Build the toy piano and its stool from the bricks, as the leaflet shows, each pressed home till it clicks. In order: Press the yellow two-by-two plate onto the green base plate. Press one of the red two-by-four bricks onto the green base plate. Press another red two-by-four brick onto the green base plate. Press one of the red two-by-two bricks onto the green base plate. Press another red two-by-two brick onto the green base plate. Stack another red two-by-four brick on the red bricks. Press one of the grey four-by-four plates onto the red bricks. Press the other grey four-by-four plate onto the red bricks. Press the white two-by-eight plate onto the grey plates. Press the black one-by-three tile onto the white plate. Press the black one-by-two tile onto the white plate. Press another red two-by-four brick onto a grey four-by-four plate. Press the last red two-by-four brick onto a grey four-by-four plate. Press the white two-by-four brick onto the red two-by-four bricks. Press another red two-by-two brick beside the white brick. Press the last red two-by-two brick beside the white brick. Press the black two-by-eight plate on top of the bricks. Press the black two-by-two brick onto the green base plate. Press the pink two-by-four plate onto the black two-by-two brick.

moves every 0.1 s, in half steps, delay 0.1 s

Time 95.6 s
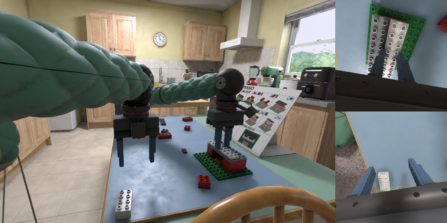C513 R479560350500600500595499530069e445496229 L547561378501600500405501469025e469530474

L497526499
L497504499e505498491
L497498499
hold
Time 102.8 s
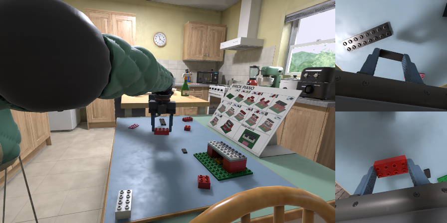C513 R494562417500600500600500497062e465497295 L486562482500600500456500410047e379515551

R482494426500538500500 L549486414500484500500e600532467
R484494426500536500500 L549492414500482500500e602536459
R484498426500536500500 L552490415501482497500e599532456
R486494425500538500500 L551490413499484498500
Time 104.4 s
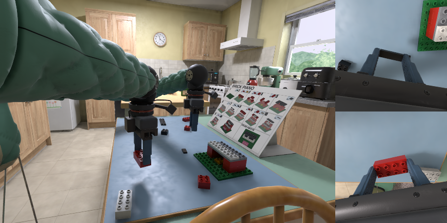C513 R482561357500600500544500410062e448490237 L529556411500600500503500400047e448530507

R490496465500524500500 L551488413499482498500e565472418
R494496483500514500500 L550488416501482497500e559482416
L548490417502484499500
L550492416500484500500
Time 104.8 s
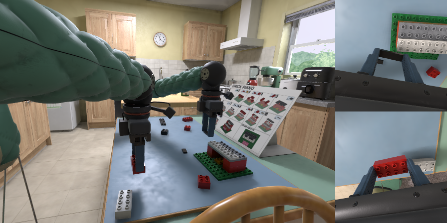C513 R480561350500600500530500405062e444489230 L539554393500600501516501401047e460525491

L549494414499484498500
L541500424499484498500
L533506440499486498500
R497496499 L521514461499490498500
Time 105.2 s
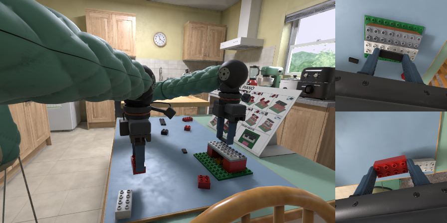C513 R480561350500600500530500405062e444489230 L549555377499600500527500404047e469524474

L510516480
L503510492
hold
hold
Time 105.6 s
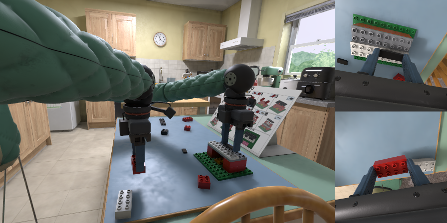C513 R480561350500600500530500405062e444489230 L552558373500600500530500405047e471526469

hold
L493506499
L489514496
L490512498
L493502499
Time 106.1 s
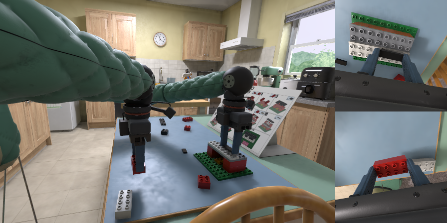C513 R480561350500600500530500405062e444489230 L551560373500600500530500405047e471527469

L496498497
L500498496
L499498498
L498498501
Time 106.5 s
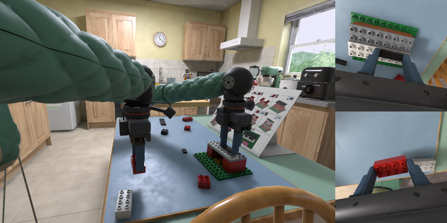C513 R480561350500600500530500405062e444489230 L551560373500600500530500405047e471527469

L496504502
L497510499e504504489
L497510499
hold
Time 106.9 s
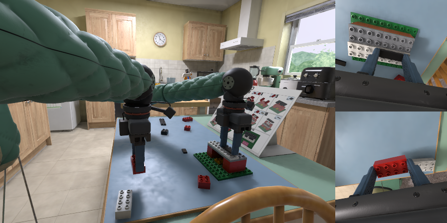C513 R480560350500600500530500405062e444489230 L551560373501600500530500405047e471527469

L497504499
L497500499
hold
hold
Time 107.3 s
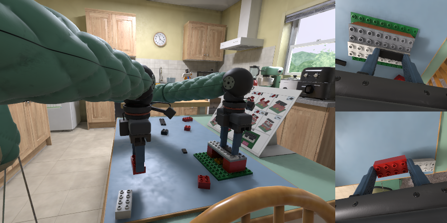C513 R480561350500600500530500405062e444489231 L551560373500600500530500405047e471527469

hold
L497500499500500500514
L497500499500500500508
hold
hold
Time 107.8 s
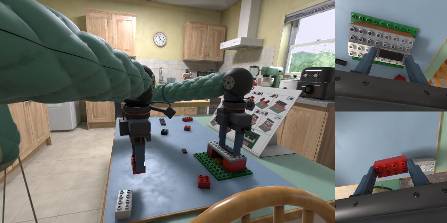C513 R480561350500600500530500405062e444489230 L551560373500600500530500405061e471527469

hold
hold
L497492499
L497480499
L500474491
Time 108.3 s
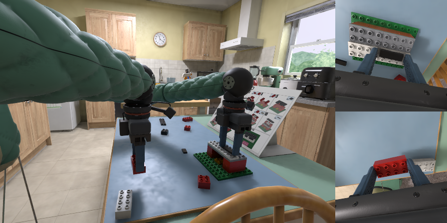C513 R480561350500600500530500405062e444489230 L551560373500600500530500405055e471527469

L503478479
L508490467
L510502462
L508510467
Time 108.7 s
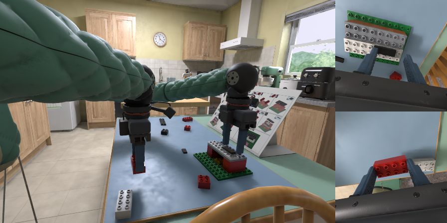C513 R480560350500600500530500405062e444489230 L552557368500600500530500405055e473525465

L503516483
L498514496
L497512499
L497506499
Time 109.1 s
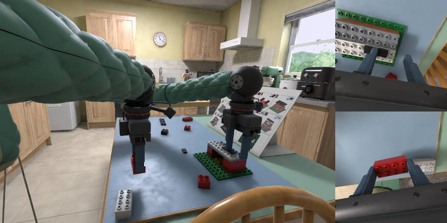C513 R480560350500600500530500405062e444489231 L553560365500600500530500405055e474526462

L497492499
L496480502
L495466507
L490460529e496484515
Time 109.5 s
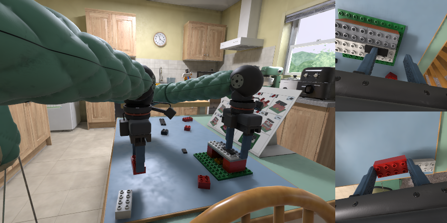C513 R480561350500600500530500405062e444489230 L553558366500600500530500405055e474526462

L483466562500504500500
L479480590500506500500
L473496600500508500500
L461508594500508500492
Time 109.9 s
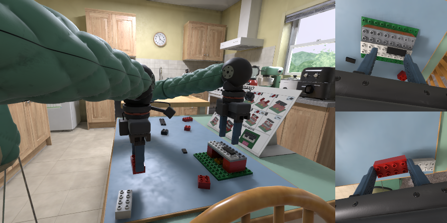C513 R480560350500600500530500405062e444489230 L550553379500600500527500404055e471523471

L444512581500510500500e459514576
L424510563501510502500e457514572
L407508543501510502500e458514565
L399518526501510502500e462520554
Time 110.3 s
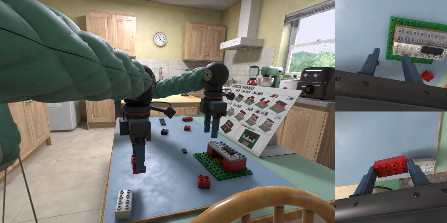C513 R480560350500600500530500405062e444489230 L538556395500600500521500402047e461525489

L405530515500510500500e465520546
L419544508500508500500e470526535
L446554504501506502500
L471550501
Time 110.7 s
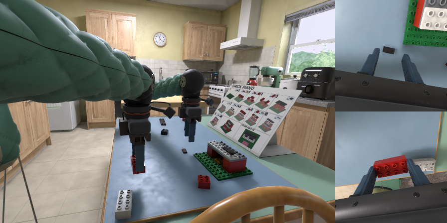C513 R480560350500600500530500405062e444489230 L520563399501600500515500401047e452529502

L486540498
L493520499
hold
L497498499
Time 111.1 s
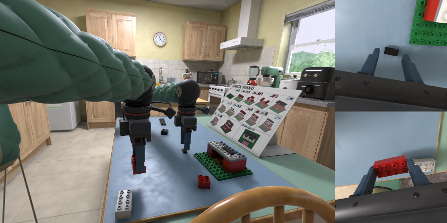C513 R480561350500600500530500405062e444489230 L518570399500600501514501401047e450533504

hold
hold
L498506496
L498516496500498500500
L496518497
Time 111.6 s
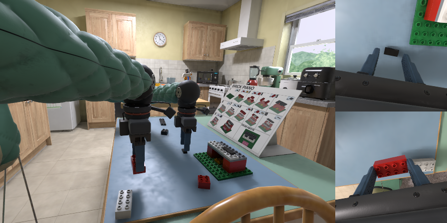C513 R480561350500600500530500405062e444489230 L518572399500600501514501401047e450533504

L497514499
L497506499
hold
hold
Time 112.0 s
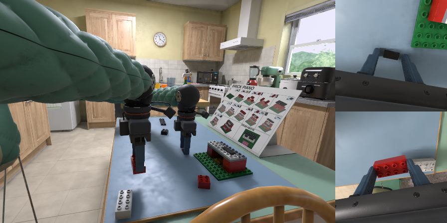C513 R480561350500600500530500405062e444489230 L518575399500600501515501401047e450535504

L499498498500500500460
L499498498500500500460
L496498497500500500460
L496496497
L499486498
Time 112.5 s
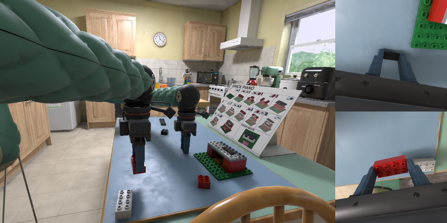C513 R480561350500600500530500405062e444489230 L518575399500600500515500401031e450535504

L501470497
L508450494
L523430489499496498500
L544422481500492500500e536472460
